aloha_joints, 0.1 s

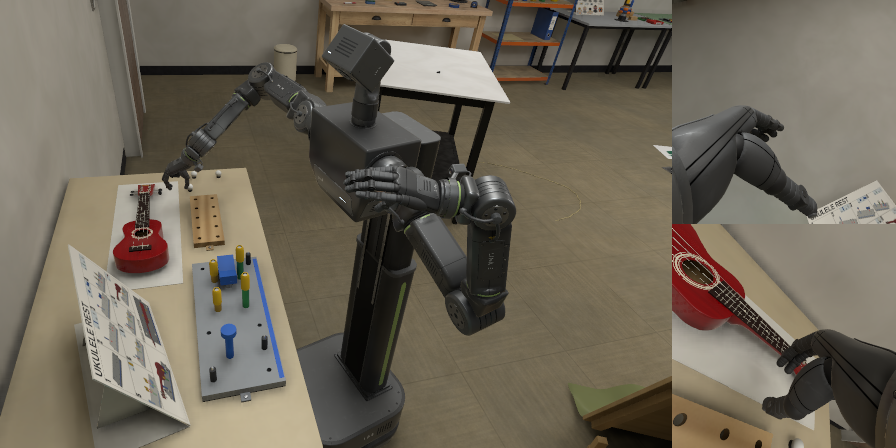R joints 26 95 -61 106 37 -39 70, 404 -539 943, -6 -12 -99, 90 -43 0, 39, tips 13 14 105, 20 65 105, 5 65 105, -8 34 55, -18 33 50. L joints 0 63 74 120 115 -74 19, 312 381 1431, 56 -64 -53, -66 4 -75, 81, tips 13 10 103, 18 -89 104, 3 -90 105, -11 -90 102, -24 -88 86. Torso joints 820. Base. Camera 732 907 1844, -46 -67 -58, -85 51 9
[-0.008, 1.101, 1.289, 2.090, 2.008, -1.298, 0.331, 1.00, 0.013, 0.010, 0.103, 0.018, -0.089, 0.104, 0.003, -0.090, 0.105, -0.011, -0.090, 0.102, -0.024, -0.088, 0.086, 0.457, 1.658, -1.064, 1.851, 0.648, -0.686, 1.228, 0.48, 0.013, 0.014, 0.105, 0.020, 0.065, 0.105, 0.005, 0.065, 0.105, -0.008, 0.034, 0.055, -0.018, 0.033, 0.050, 0.820, 0.000, 0.000, 0.000]

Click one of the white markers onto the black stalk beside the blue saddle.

[-0.008, 1.101, 1.289, 2.090, 2.007, -1.298, 0.331, 1.00, 0.013, 0.010, 0.103, 0.018, -0.089, 0.104, 0.003, -0.090, 0.105, -0.011, -0.090, 0.102, -0.024, -0.088, 0.086, 0.422, 1.698, -1.130, 1.714, 0.674, -0.559, 1.368, 0.48, 0.012, 0.013, 0.105, 0.020, 0.065, 0.105, 0.005, 0.065, 0.105, -0.008, 0.034, 0.055, -0.018, 0.033, 0.050, 0.820, 0.000, 0.000, 0.000]
